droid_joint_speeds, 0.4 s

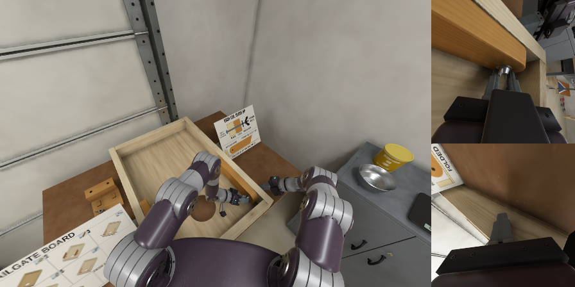R joints 25 77 26 53 -117 -58 -39, 509 -212 61, 20 74 -64, -52 -47 -71, 0. L joints -22 80 13 88 -54 -55 43, 426 -118 56, 20 -79 -58, -61 -56 56, 21. Torso joints 810. Base. Camera 24 5 926, 68 7 -73, 9 -100 0

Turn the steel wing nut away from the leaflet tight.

[0.00, 0.02, -0.01, -0.02, 0.00, 0.00, 0.01, 1.00, 0.00, -0.02, 0.02, 0.00, 0.02, -0.01, -0.05, 0.89, 0.001, 0.000, 0.000, 0.003]
